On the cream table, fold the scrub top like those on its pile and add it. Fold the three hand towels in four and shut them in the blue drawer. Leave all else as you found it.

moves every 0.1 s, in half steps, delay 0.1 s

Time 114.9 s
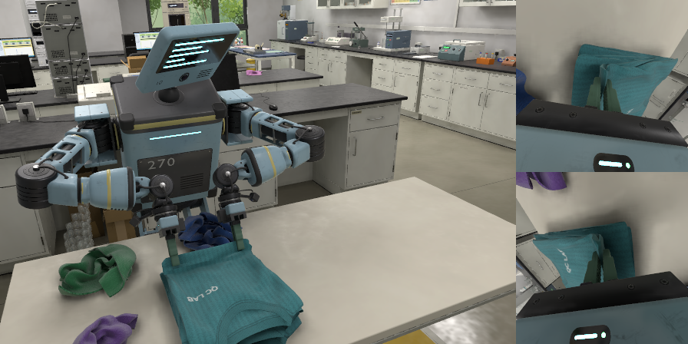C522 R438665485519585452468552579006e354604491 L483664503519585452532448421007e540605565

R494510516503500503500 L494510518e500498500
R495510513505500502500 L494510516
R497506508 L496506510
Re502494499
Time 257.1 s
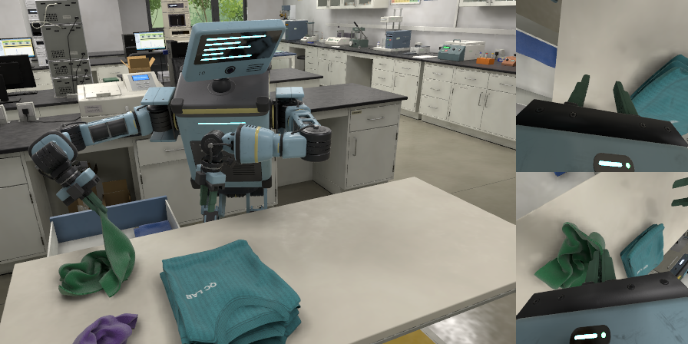C522 R382640521554584501583446515003e330603595 L455649542482598492555504417045e542598544

R522412500484512509500 L511484491490504517500
R522412500484512509500 L513484490492504516500
R522414500484512509500 L513486490492504516500
R521412498483512507500 L511486491492504518500
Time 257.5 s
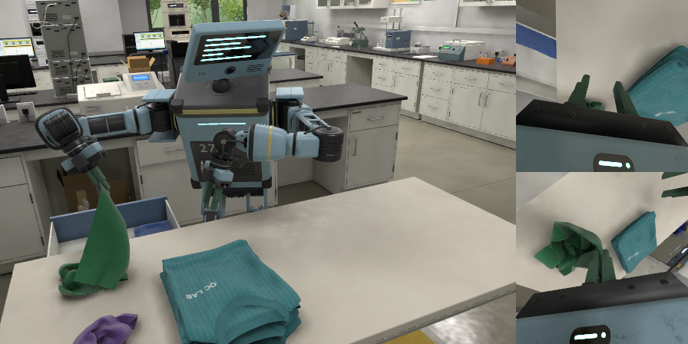C522 R386621521548587486588454513003e329596596 L458645540469594487552505415045e551599545

R522412500483512507500 L511484491492504518500
R522412500484512509500 L511484491492504516500
R522412500484512509500 L513484490490504517500e543502519
R522412500484512509500 L513484490490504517500
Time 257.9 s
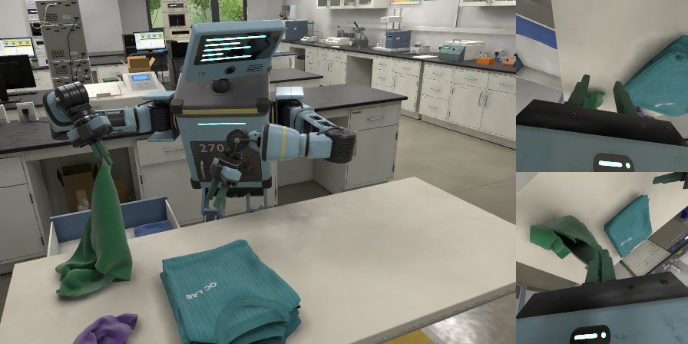C522 R391602521540587471591461510003e330590594 L460642538457588482549506413045e561602549

R522412500484510509500 L511486491490504517500
R520414501483508505500e514460488 L510486492492504516500
R518416501479504502500 L506486489490504517500
R518418501478502500500 L502486490490504517500
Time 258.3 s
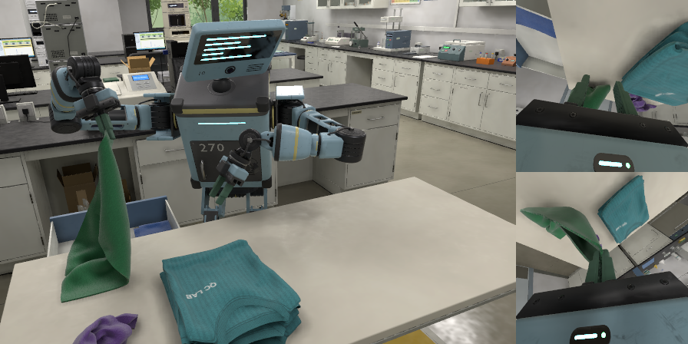C522 R395583521533584458594467507003e334581590 L463639536445581477545506411045e569603553

R518418501480502499500 L502488490490502517500
R518416501478502500500 L504488488490502517500
R518416501478502500500 L504488490489504515500
R518416501478502500500e517462495 L504486490489504515500
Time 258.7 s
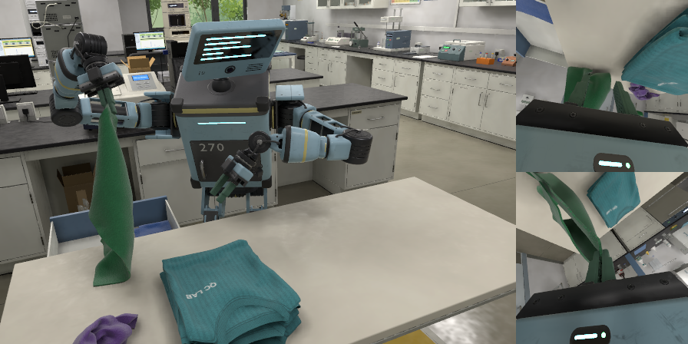C522 R399564521532577444594468511003e337574587 L464636533435571473542504410045e575606557

R518416501478500500500e518460497 L504486490490502517500
R519416503478500500500e520462496 L504486490490502517500
R519414503478502498500e522462495 L504486490490504517500
R519416503480502498500e524462495 L504486490490504517500
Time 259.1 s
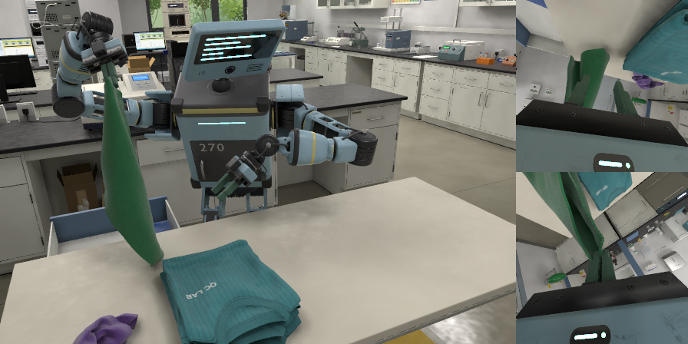C522 R403546521531567433594470515003e341566586 L465633531426560469540502408045e580609561

R516420502480502499500e523464497 L504486490489502515500
R509452501487500501500 L504494494493500509500
R503484501 L502498499
hold
